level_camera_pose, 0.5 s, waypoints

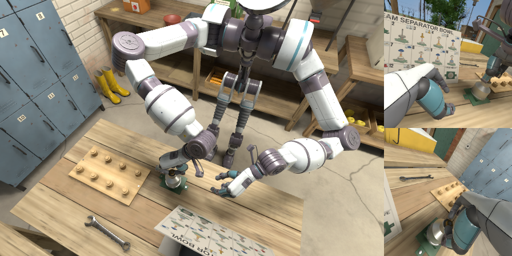R -71 787 351, -1 100 1, -100 -1 8, 11, tips 25 38 133, 26 82 135, 9 55 79. L 126 806 309, -64 71 29, 41 0 91, 19, tips 21 -30 153, 22 -85 155, 9 -54 93. Base. Camera 899, 2 79 61, 100 -2 0
R482697338499600501400499508011t500500500i500500500m500500500 L531701327436571529541500591019t500500500i500500500m500500500 B500500500

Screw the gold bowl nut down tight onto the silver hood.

R481697338500600501443501418014t500496501i499501500m500499512
